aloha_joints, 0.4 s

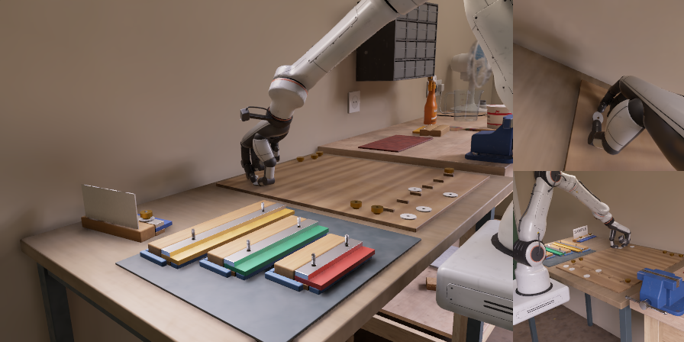R joints -8 20 106 -46 29 51, 720 47 8, -1 1 -100, 95 -32 -1, 9, tips 25 44 155, 25 87 157, 9 61 96, -14 57 86, -30 57 78. Torso joints 435. Camera -38 858 317, 67 -71 -24, -73 -68 -4
[-0.133, 0.345, 1.847, -0.806, 0.504, 0.886, 0.07, 0.025, 0.044, 0.155, 0.025, 0.087, 0.157, 0.009, 0.061, 0.096, -0.014, 0.057, 0.086, -0.030, 0.057, 0.078, 0.435]

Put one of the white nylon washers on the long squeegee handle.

[-0.134, 0.333, 1.839, -0.786, 0.524, 0.853, 0.00, 0.026, 0.050, 0.152, 0.026, 0.081, 0.154, 0.009, 0.062, 0.090, -0.015, 0.059, 0.081, -0.030, 0.059, 0.073, 0.435]
